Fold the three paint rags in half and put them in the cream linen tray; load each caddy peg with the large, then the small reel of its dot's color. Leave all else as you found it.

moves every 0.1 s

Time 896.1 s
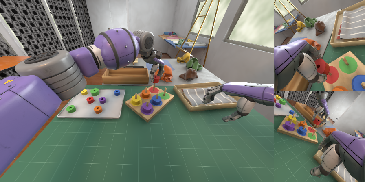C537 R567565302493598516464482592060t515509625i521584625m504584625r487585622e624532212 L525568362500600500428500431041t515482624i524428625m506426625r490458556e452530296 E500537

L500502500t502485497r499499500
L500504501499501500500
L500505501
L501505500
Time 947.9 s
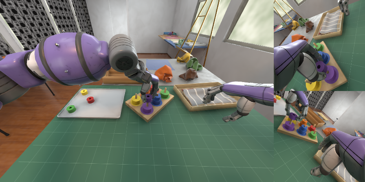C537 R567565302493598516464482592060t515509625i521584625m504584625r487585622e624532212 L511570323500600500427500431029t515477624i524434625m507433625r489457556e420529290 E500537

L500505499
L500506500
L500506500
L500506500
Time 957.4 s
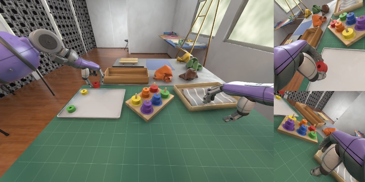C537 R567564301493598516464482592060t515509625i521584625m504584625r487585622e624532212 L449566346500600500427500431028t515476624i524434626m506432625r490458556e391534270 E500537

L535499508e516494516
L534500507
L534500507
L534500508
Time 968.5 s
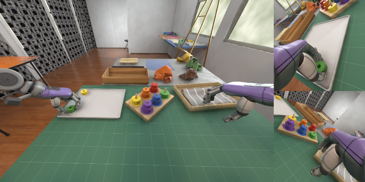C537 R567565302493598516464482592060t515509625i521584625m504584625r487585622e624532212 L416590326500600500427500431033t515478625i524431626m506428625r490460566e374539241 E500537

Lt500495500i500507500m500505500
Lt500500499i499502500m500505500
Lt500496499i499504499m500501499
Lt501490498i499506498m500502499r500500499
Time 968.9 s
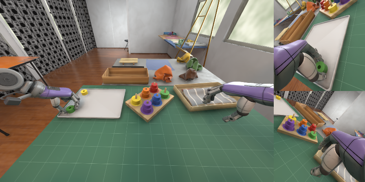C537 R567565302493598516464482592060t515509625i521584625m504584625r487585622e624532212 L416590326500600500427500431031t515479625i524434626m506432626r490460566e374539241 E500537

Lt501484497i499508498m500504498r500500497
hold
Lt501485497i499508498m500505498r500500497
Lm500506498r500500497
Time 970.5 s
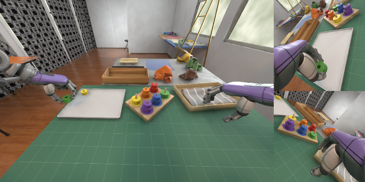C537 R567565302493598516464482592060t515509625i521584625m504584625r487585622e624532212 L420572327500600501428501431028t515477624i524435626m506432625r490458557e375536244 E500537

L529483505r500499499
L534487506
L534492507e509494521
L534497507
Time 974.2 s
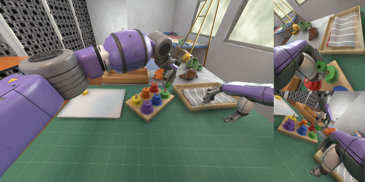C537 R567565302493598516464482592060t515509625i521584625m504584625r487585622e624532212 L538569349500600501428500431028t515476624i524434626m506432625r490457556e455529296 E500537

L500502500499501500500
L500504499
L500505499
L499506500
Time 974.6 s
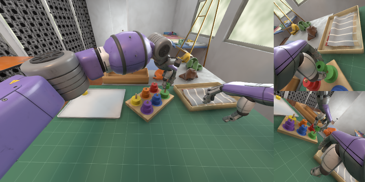C537 R567565302493598516464482592060t515509625i521584625m504584625r487585622e624532212 L538570348500600500427500431028t515476624i524434626m506432625r490457556e455530296 E500537

L499506500
L500506500
L501506500
L500506500
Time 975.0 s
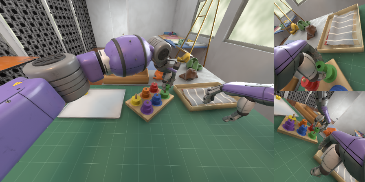C537 R567565302493598516464482592060t515509625i521584625m504584625r487585622e624532212 L538573348500600500427500431028t515476624i524434626m506432625r490457556e454531296 E500537

L499506499
L500506499
L500506499
L500506500
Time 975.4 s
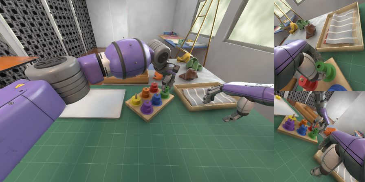C537 R567565302493598516464482592060t515509625i521584625m504584625r487585622e624532212 L538575348500600500427500431028t515476624i524434626m506432625r490457556e454533296 E500537

L500506500
L500506499
L500505499
L500505500
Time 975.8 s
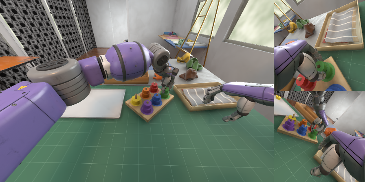C537 R567565302493598516464482592060t515509625i521584625m504584625r487585622e624532212 L538578348500600500427500431028t515476624i524434626m506432625r490457556e454534296 E500537

L500504500e500498500
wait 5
L500500499
hold
hold
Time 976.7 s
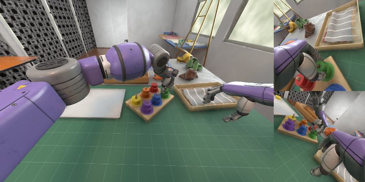C537 R567565302493598516464482592060t515509625i521584625m504584625r487585622e624532212 L538579348500600500427500431028t515476624i524434626m506431625r490457556e454534296 E500537

Lt502490498i499507498m500505498
Lt501497500i500502500m500502500
Lt500501500i500499500m500499500
Lt500501500i500499500m500499500
Lt500502500i500498500m500498500
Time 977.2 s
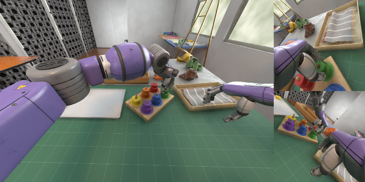C537 R567565302493598516464482592060t515509625i521584625m504584625r487585622e624532212 L538579348500600500427500431032t514478624i524432626m506430625r490457556e454534297 E500537

Lt500502500i500498500m500498500
Lt500506500i499492500m500494500r500501502
Lt501507500i499490500m500492500r500501505
Lt501505500i500492499m500494500r500501505
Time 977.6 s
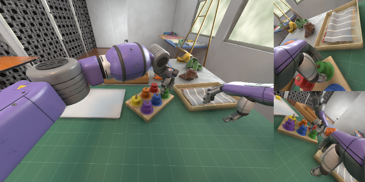C537 R567565302493598516464482592060t515509625i521584625m504584625r487585622e624532212 L538579348500600500427500431046t515484624i524423626m506423626r490458559e454534297 E500537

Lr500501505
Lr500501505
Lr500501504
Lr500501503
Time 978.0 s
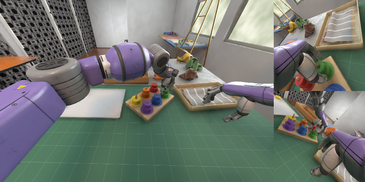C537 R567565302493598516464482592060t515509625i521584625m504584625r487585622e624532212 L538579348500600500427500431048t515485624i524421625m506421626r490459564e454534297 E500537

hold
hold
L500494500
L500488500
L498480500
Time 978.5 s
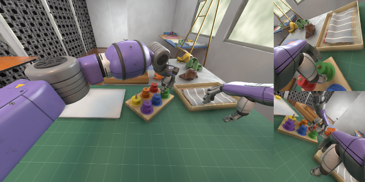C537 R567565302493598516464482592060t515509625i521584625m504584625r487585622e624532212 L538576348500600500427500431049t515485624i524421625m506421626r490460566e454532296 E500537

L494476500
L487479501
L480486502
L474492503
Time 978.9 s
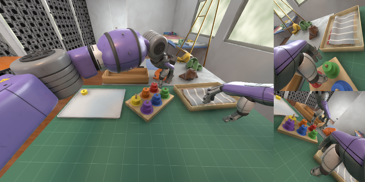C537 R566565302493598516464482592060t515509625i521584625m504584625r487585622e624532212 L532568349500600500427500431049t515485624i524421625m506421626r490460566e449529296 E500537

L472497503
L469499503e473499498
L467499503e471498496
L464498503
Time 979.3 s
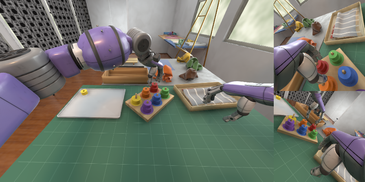C537 R567564301493598516464482592060t515509625i521584625m504584625r487585622e624532212 L519566350500600500427500431049t515485624i524421625m506421626r490460566e437528295 E500537

L463499503
L462500504
L460500504
L460500503e470501489
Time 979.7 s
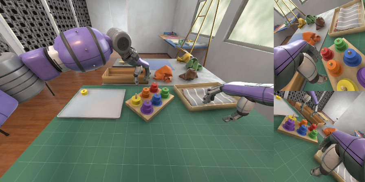C537 R567565302493598516464482592060t515509625i521584625m504584625r487585622e624532212 L502566352500600500427500431049t515485624i524421625m506421626r490460566e424530292 E500537

L460499504
L460499504
L461501504
L462500504
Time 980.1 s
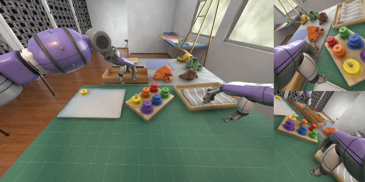C537 R567565302493598516464482592060t515509625i521584625m504584625r487585622e624532212 L485566353500600500427500431049t515485624i524421625m506421626r490460566e413532288 E500537

L463500503
L463500503e481500488
L462501503
L461501504
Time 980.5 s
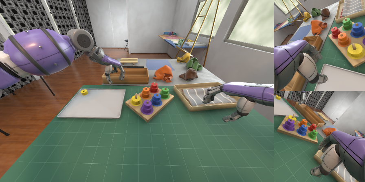C537 R567565302493598516464482592060t515509625i521584625m504584625r487585622e624532212 L468566355500600500427500431049t515485624i524421625m506421626r490460566e405533283 E500537

L461503504
L460503504
L460503504
L462504504e489502490
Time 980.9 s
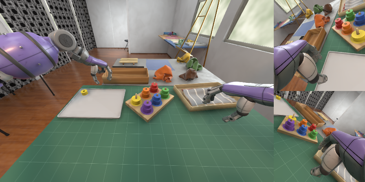C537 R567565302493598516464482592060t515509625i521584625m504584625r487585622e624532212 L453567356500600500427500431049t515485624i524421625m506421626r490460566e399535278 E500537

L462505504e490499491
L464506503
L464506503
L467507503
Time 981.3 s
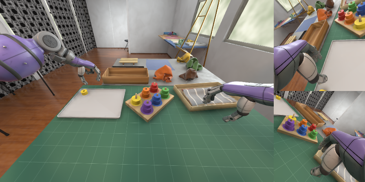C537 R567564302493598516464482592060t515509625i521584625m504584625r487585622e624532212 L434570358500600500427500432049t515485624i524421625m506421626r490460566e395536275 E500537

L469508503
L472509502
L477510502
L480519502
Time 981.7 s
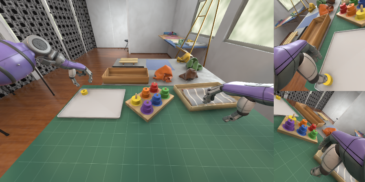C537 R567564302493598516464482592060t515509625i521584625m504584625r487585622e624532212 L422574359500600500427500431049t515485624i524421625m506421626r490460566e393538273 E500537

L483528502
L490530501
L497527500
L500521500e499506498
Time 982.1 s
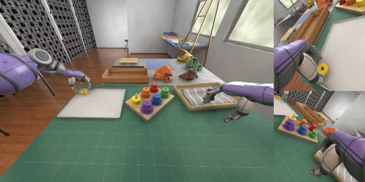C537 R567564301493598516464482592060t515509625i521584625m504584625r487585622e624532212 L417584360500600500427500431049t515485624i524421625m506421626r490460566e393543273 E500537

L500514500
L500507500
hold
L500500500
hold
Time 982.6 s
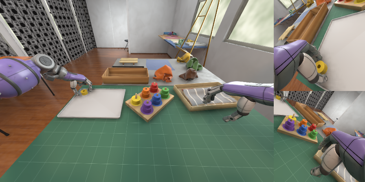C537 R567564301493598516464482592060t515509625i521584625m504584625r487585622e624532212 L417590360500600500427500431049t515485624i524421625m506421626r490460566e393544272 E500537

Lt500497500i499503500m500503500
Lt500495500i499505500m500505500
Lt500495500i500505500m500505500
Lt500496500i500504500m500505500
Lt500496500i500504500m500505500
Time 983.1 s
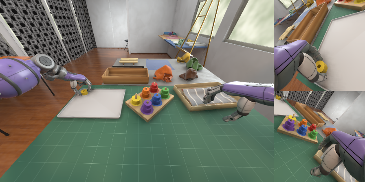C537 R567564301493598516464482592060t515509625i521584625m504584625r487585622e624532212 L417590360500600500427500431038t515480624i524427625m506427625r490460566e393544272 E500537

Lt500496500i500504500m500505500
Lt500496500i500504500m500505500
Lt500496500i500504500m500506500
Lt500501500i500504501m500500499
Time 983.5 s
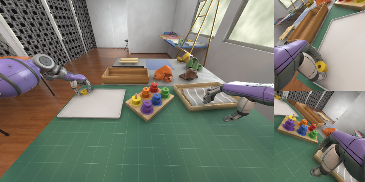C537 R567564301493598516464482592060t515509625i521584625m504584625r487585622e624532212 L417589360500600500427500431031t515478625i524432625m506432626r490460566e393544272 E500537

Li500504500
Lt500497499i500500499m500503499
Lt500490498i500501499m500506499r500500499
Lt501486497i499503499m500507499r500500497
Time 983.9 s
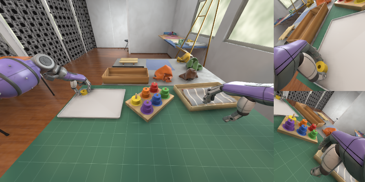C537 R567564301493598516464482592060t515509625i521584625m504584625r487585622e624532212 L417589360500600500427500431030t515477624i524432625m506432625r490460565e393544272 E500537

Li499504499
Li499505499m500507498r500500497
Lt500489498r500500497
hold
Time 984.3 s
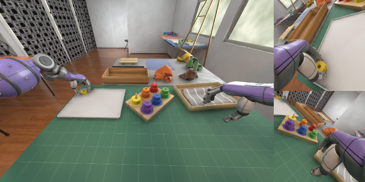C537 R567564301493598516464482592060t515509625i521584625m504584625r487585622e624532212 L417589360500600500427500431029t516476624i523433625m506432626r490460561e393544272 E500537

Lr500500497
hold
Lr500499497
hold
L500501501t500488498r500499498
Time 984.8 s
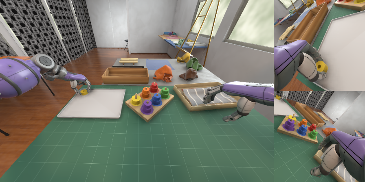C537 R567564301493598516464482592060t515509625i521584625m504584625r487585622e624532212 L417589360500600500427500431029t515477624i523433625m506432626r490459557e393544272 E500537

Lm500508497r500499499
Lt501487497r500499499
Lr500499499
hold
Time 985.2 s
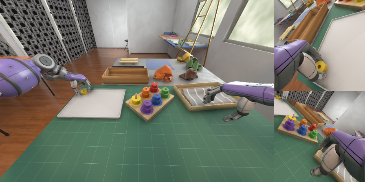C537 R567564301493598516464482592060t515509625i521584625m504584625r487585622e624532212 L417590360500600500427500431029t516477624i523433625m506433625r490458556e393544273 E500537

hold
L500495500
L500489500500499500500
L500481500
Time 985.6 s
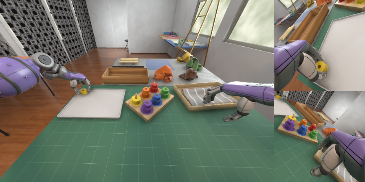C537 R567564301493598516464482592060t515509625i521584625m504584625r487585622e624532212 L417587360500600500428500431029t516477624i523433625m506433625r490457556e393543272 E500537

L500475500
L504470499
L508468498
L514472496
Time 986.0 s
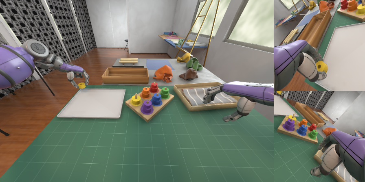C537 R567564301493598516464482592060t515509625i521584625m504584625r487585622e624532212 L419575359500600500428500431029t516477624i523433625m506433625r490457556e393538273 E500537

L520477494e498487497
L527482492e498490498
L532486491e499495498
L533493491t500486497m500508497e500497500
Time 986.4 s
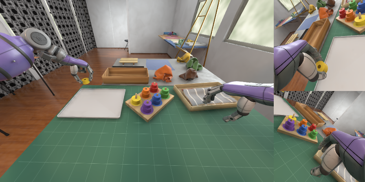C537 R567564301493598516464482592060t515509625i521584625m504584625r487585622e624532212 L430567356500600500428500431029t516477624i523433625m506433625r490457556e392534272 E500537

L533497491t500485497i500506499m500509497
L533500491
L533500491
L533500490
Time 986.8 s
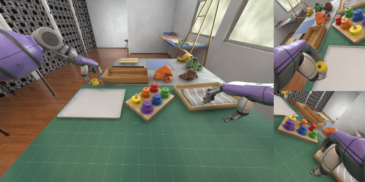C537 R567564301493598516464482592060t515509625i521584625m504584625r487585622e624532212 L445566352500600500428500431028t516476625i524434625m506433625r490457556e393534273 E500537

L533500490
L535501490
L535501491e507496506
L534500491
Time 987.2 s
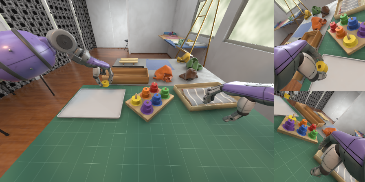C537 R567565302493598516464482592060t515509625i521584625m504584625r487585622e624532212 L460566348500600500428500431028t515476625i524434625m506433625r490457556e396533276 E500537

L533499491
L533500491
L534500491
L534500490
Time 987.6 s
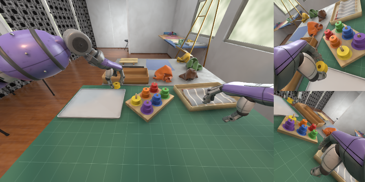C537 R567565302493598516464482592060t515509625i521584625m504584625r487585622e624532212 L475566344500600500428500431028t515476625i524434625m506433625r490457556e401533280 E500537

L533500490e514495510
L532500491e515494510
L531500491e517496511
L529502492e516498510
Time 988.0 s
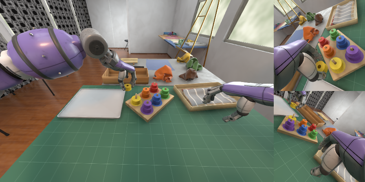C537 R567565302493598516464482592060t515509625i521584625m504584625r487585622e624532212 L489566339500600500428500431028t515476625i524434625m506433625r490457556e408530285 E500537

L525504493
L518505495
L511506497
L505504498
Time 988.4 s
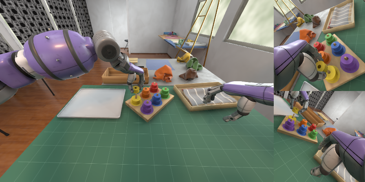C537 R566564301493598517464482592060t515509625i521584625m504584625r487585622e624532212 L497568337500600500428500431028t515476625i524434625m506433625r490457556e413531288 E500537

L502502499
hold
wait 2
L499501500
L499503500t502485496i498505498m499510496
